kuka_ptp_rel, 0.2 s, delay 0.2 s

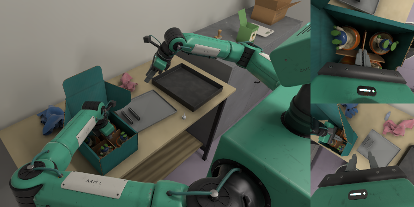R joints 77 36 -67 104 -107 81 24, 640 -86 309, 34 33 -88, 65 -76 -3, 35. L joints 78 36 -97 88 -92 63 -35, 639 144 85, 3 -25 -97, -100 -8 -1, 2. Torso joints 696. Base. Camera 31 467 906, 52 -52 -68, -68 -74 4

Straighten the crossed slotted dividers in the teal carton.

L: PTP_REL {A1 -0.01, A2 0.05, A3 0.02, A4 -0.02, A5 0.12, A6 0.08, A7 -0.47}
L: GRIP(4.1)
